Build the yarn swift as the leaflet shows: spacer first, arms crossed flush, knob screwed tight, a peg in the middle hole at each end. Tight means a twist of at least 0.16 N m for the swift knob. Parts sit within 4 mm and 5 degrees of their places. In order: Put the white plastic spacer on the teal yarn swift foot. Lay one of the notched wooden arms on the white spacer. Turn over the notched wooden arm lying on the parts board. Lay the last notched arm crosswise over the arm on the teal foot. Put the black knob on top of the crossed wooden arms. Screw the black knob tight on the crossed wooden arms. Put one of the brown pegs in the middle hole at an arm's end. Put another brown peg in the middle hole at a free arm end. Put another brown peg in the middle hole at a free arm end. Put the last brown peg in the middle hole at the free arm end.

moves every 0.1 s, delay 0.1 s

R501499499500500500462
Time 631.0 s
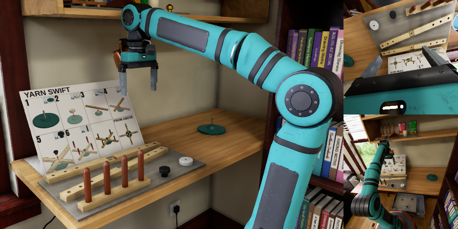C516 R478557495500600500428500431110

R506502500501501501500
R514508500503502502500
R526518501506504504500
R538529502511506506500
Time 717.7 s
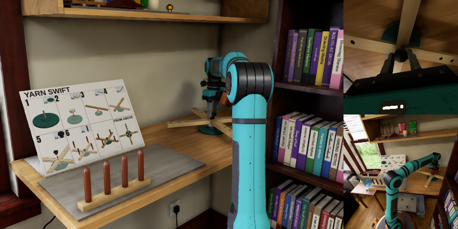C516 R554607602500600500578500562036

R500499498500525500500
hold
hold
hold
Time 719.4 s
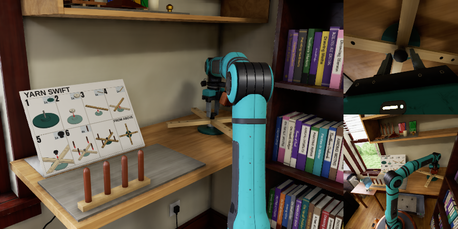C516 R554607602500600500567500574047

R500498498500427500500
R500498498500427500500
R500498498501426500500
R500499499501426500500
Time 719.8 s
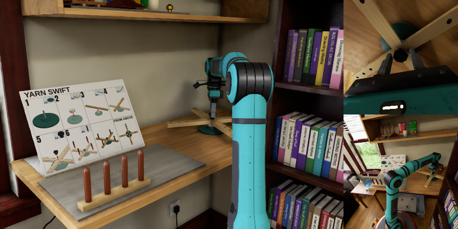C516 R554607602500600499494501600047

R500499499501426500500
R500499499500427500500
R500498498500427500500
R500498498500427500500
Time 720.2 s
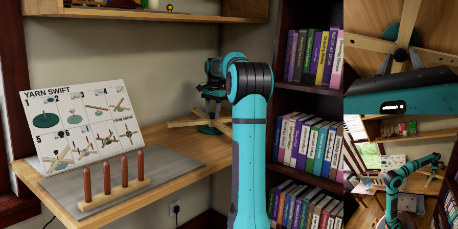C516 R554607602500600500423500564047

R500498498500426500500
R500498499500426501500
R500498499500426501500
R500499499500427501500
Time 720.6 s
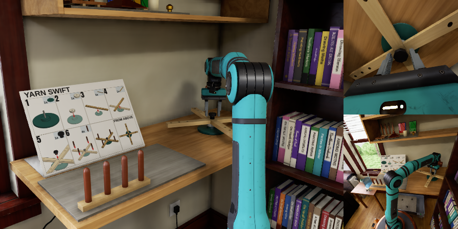C516 R554607602500600500401500488047

R500499499501427500500
R500499498501427500500
R500498498500426500500
R500498498500425500500
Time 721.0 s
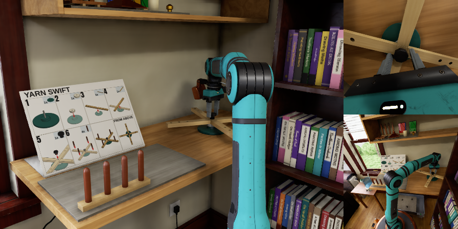C516 R554607602500600500440500420047

R500498499500432500500
R500499499500446500500
R500498499500464500500
R500498499499481500500
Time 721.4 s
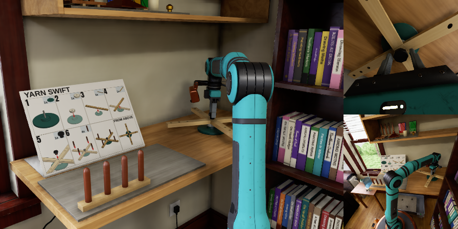C516 R554607602500600500511500401047

hold
hold
hold
hold
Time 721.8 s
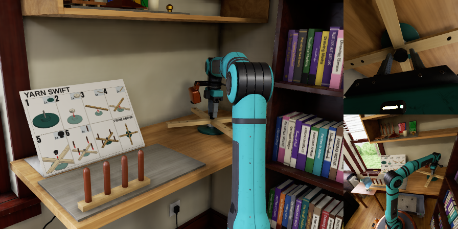C516 R554607602500600499528500404047

R500499498501500500460
R500499498501500500460
R500499499500500500463
R500499499500500500500
